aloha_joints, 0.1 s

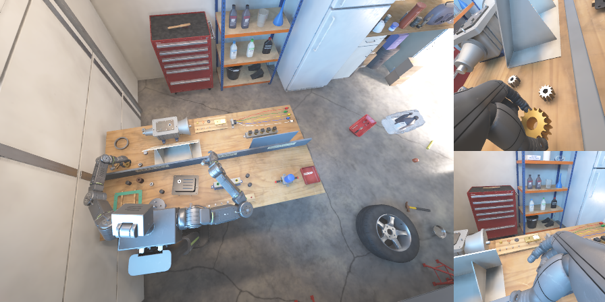R joints -5 69 19 136 58 -69 84, 461 -300 352, 33 53 -78, 85 -53 0, 30, tips 13 10 104, 12 69 105, 5 36 62, -8 34 55, -18 33 50. L joints 47 46 -46 53 89 -70 -56, 552 371 79, -22 3 -98, -63 76 16, 25, tips 13 -13 104, 12 -62 105, 5 -38 54, -9 -35 48, -18 -35 44. Torso joints 850. Base. Camera 59 -347 1447, 36 -8 -93, -11 -99 4
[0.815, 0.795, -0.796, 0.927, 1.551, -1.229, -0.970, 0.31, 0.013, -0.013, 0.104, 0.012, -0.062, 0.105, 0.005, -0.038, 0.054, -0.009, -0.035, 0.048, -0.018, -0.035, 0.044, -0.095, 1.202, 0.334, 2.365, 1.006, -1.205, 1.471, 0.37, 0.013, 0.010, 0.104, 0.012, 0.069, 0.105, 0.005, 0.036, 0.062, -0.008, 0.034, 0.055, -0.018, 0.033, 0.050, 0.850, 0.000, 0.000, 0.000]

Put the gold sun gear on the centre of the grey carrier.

[0.806, 0.941, -0.763, 1.240, 1.537, -1.257, -0.651, 0.12, 0.013, -0.025, 0.102, 0.014, -0.051, 0.103, 0.005, -0.038, 0.054, -0.009, -0.035, 0.048, -0.018, -0.035, 0.044, -0.095, 1.202, 0.333, 2.365, 1.005, -1.204, 1.470, 0.37, 0.012, 0.010, 0.104, 0.012, 0.068, 0.105, 0.005, 0.036, 0.063, -0.008, 0.034, 0.055, -0.018, 0.033, 0.050, 0.850, 0.000, 0.000, 0.000]
